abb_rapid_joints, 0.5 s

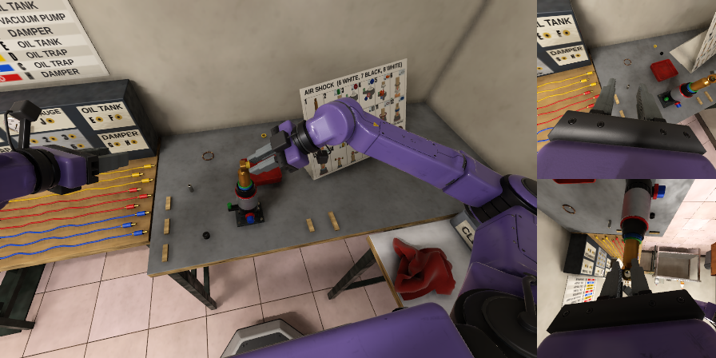R joints 64 58 119 118 84 63 118, 481 -65 232, 18 76 -62, -96 2 -26, 19. L joints 69 84 123 131 62 59 6, 517 229 289, 69 -39 -61, -50 -87 0, 39. Torso joints 764. Base. Camera 123 -16 651, 59 -13 -80, -22 -98 0
T_ROB_R: MoveAbsJ [63.8,58.1,119.4,118.2,84.2,63.2,117.9], vmax, fine, tool0;
T_ROB_R: g_MoveTo 19.0;
T_ROB_L: MoveAbsJ [69.1,83.6,122.6,130.8,62.5,59.3,6.2], vmax, fine, tool0;
T_ROB_L: g_MoveTo 38.8;
Set_torso [763.6];
Set_base [0.0,0.0,0.0];

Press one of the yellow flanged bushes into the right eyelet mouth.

T_ROB_R: MoveAbsJ [64.1,57.9,119.3,118.2,84.0,63.3,118.3], vmax, fine, tool0;
T_ROB_R: g_MoveTo 11.2;
Set_base [0.1,0.0,0.0];
